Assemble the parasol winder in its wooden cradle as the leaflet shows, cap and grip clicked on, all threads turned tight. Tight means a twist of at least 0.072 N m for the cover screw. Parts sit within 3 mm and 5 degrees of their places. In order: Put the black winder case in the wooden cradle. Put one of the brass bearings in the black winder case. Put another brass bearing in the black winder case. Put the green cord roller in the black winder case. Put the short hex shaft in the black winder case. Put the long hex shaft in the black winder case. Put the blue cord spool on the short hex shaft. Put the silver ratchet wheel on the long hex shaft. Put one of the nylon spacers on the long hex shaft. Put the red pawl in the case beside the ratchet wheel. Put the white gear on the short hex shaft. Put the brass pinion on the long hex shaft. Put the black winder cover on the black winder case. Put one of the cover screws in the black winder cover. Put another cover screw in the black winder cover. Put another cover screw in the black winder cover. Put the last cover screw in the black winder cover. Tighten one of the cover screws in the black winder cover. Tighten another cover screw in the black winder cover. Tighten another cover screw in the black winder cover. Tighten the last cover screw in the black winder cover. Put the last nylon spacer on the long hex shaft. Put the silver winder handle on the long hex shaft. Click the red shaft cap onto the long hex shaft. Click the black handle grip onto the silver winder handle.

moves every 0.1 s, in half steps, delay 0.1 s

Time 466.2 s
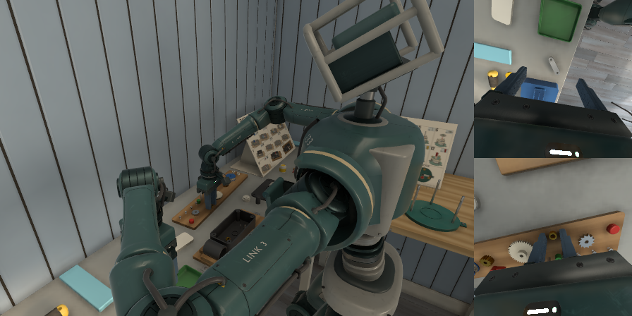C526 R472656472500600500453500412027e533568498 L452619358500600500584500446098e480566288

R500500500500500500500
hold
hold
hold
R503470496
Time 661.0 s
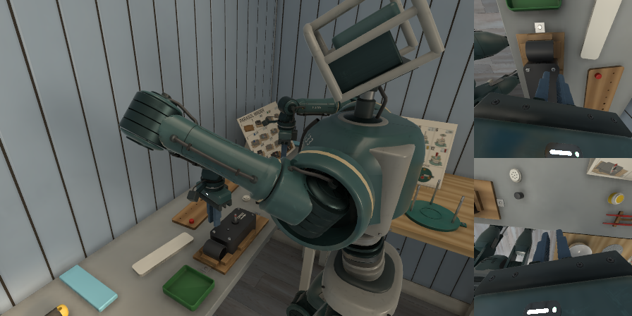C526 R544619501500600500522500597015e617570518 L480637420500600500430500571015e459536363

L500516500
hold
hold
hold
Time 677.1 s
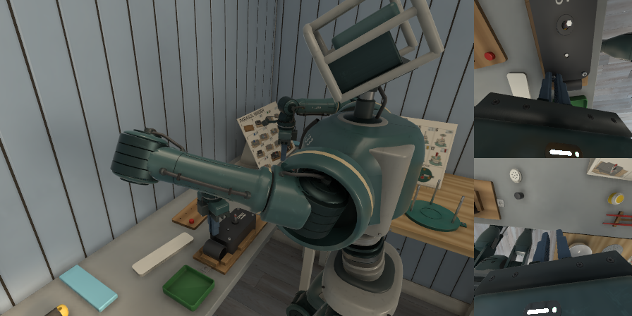C526 R544619501500600500522500597015e617570518 L479644420500600500549500413007e454551360

L500500500500620500500
L500500500500620500500e500500500
L500500500500620500500
L500500500500622500500
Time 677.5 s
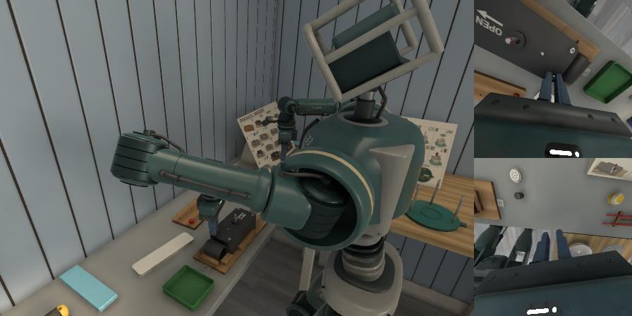C526 R544619501500600500522500597015e617570518 L479644420500600500463501407007e453552359

L500500500500622500500e501502504
L500500500500620500500
L500500500500620500500
L500500500500620500500e500498500
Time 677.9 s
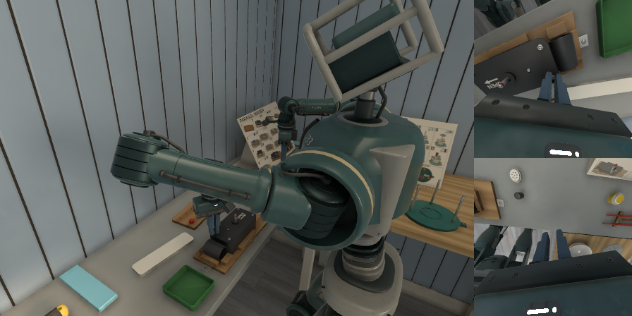C526 R544619501500600500522500597015e617570518 L479644420500600500405501470007e453552359

L500500500500594500500
L500500500500548500500
hold
hold
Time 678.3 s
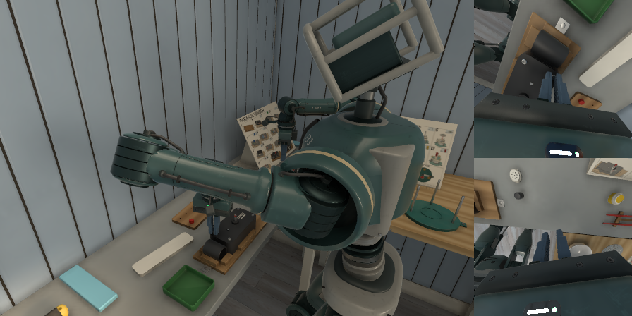C526 R544619501500600500522500597015e617570518 L479644420500600500403500524007e453553359

L500500500500500500510
L500500500500500500507
hold
hold
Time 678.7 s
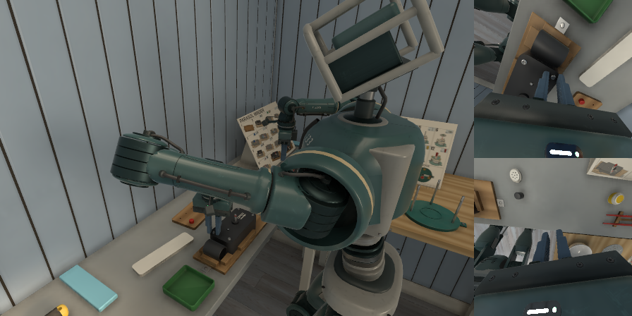C526 R544619501500600500522500597015e617570518 L479644420500600500403500524014e453553359

L500500500500492500500
L500500500500450500500
L500500500500406500500
L500500500500384500500e503496507
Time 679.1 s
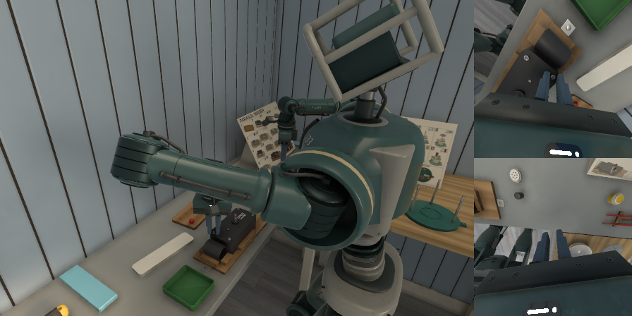C526 R544619501500600500522500597015e617570518 L479644420500600500400500499014e453553359

L500500500500380500500
L500500500500380500500
L500500500500380500500
L500500500500378500500e502496502
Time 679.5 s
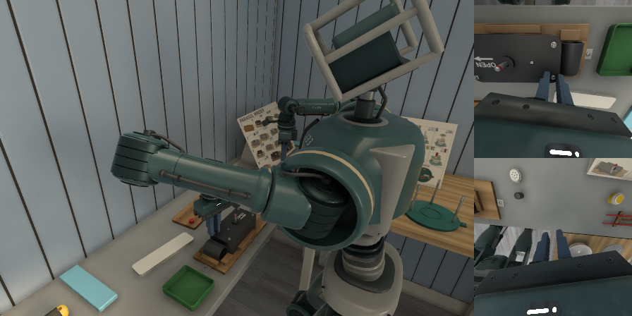C526 R544619501500600500522500597015e617570518 L479644420500600500437500423014e453552359

L500500500500378500500
L500500500500380500500
L500500500500380500500e501498504
L500500500500380500500
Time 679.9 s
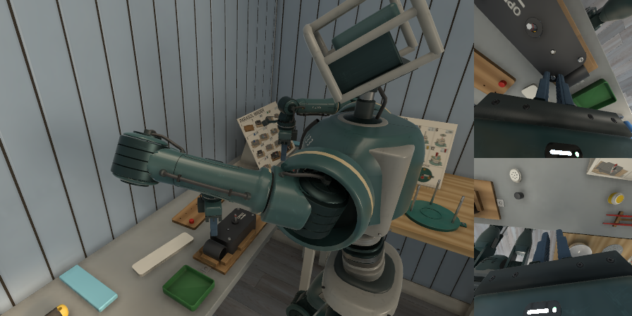C526 R544619501500600500522500597015e617571518 L479644420500600500521500402014e454552360

L500500500500380502500
L500500500500378500500e502496502
L500500500500380500500
L498500500500380500500
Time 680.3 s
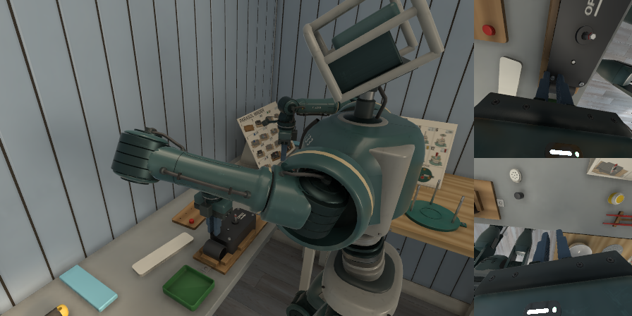C526 R544619501500600500522500597015e617570518 L479645420500600500589500455014e454551360

L500500500500380500500
L500500500500378500500e502494502
L500500500500388502486
L500498500500430502500
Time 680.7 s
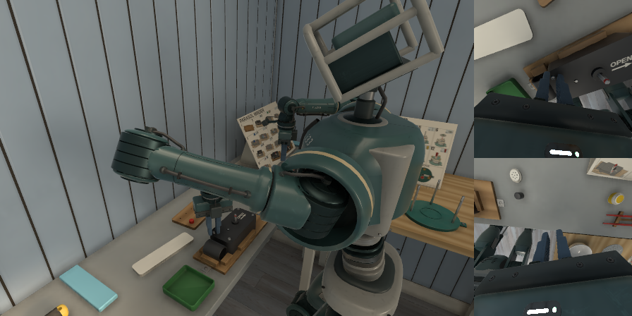C526 R544619501500600500522500597015e617570518 L479645420500600500591500541013e454551360

L500500500500474500500
L500500500
L500500500500508500500
L500500500500550500500
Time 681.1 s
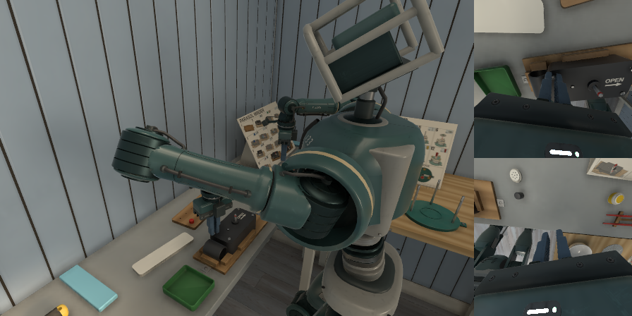C526 R544619501500600500522500597015e617570518 L479645420500600500581500558007e454551361

L500500500500594500500
L500500500500614500500e500500500
L500500500500618500500
L500500500500620500500
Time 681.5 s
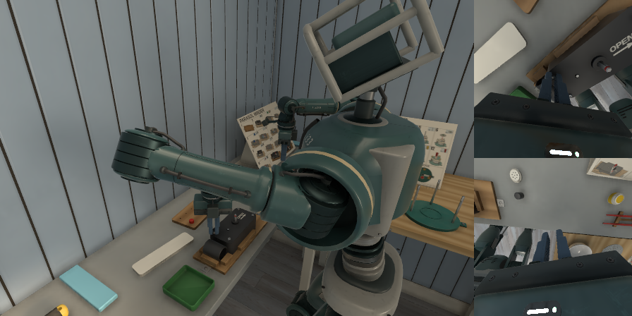C526 R544619501500600500522500597015e617570518 L479645420500600500600500494007e454551360

L500500500500620500500e500502500
L500500500498620500500
L500500500498622500500
L500500500500620498500e500500498
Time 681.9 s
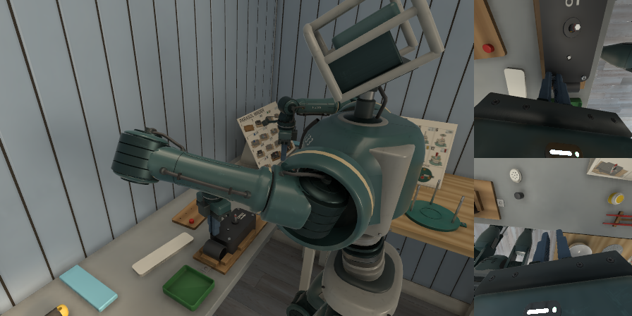C526 R544619501500600500522500597015e617570518 L480645420500600500559500419007e454552360

L500500500500620498500
L500500500500620500500
L500500500500622500500
L500500500500620500500e501498504
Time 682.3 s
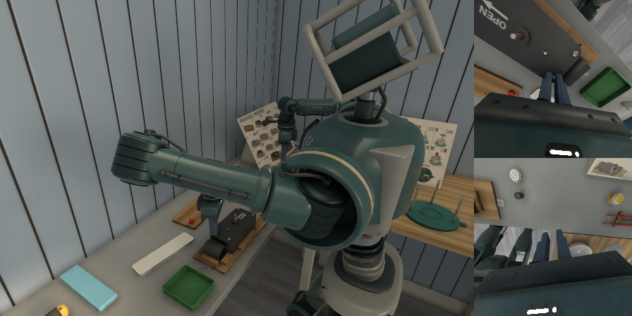C526 R544619501500600500522500597015e617570518 L480645420500600500474500403007e454552360

L500500500500622500500
L500500500500622500500
L500500500500622500500
L500500500500620500500e502496502
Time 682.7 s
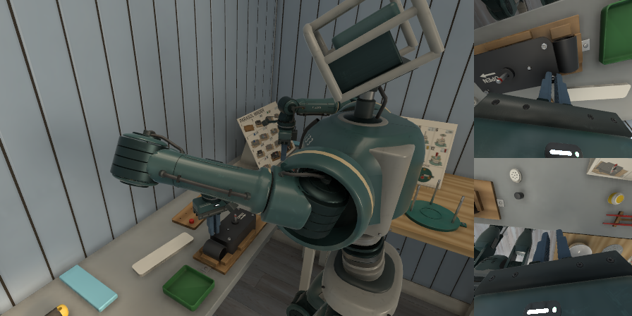C526 R544619501500600500522500597015e617570518 L479645420500600500409500459008e453552359

L500500500500612500500
L500500500500572500500
L500500500500528500500
hold
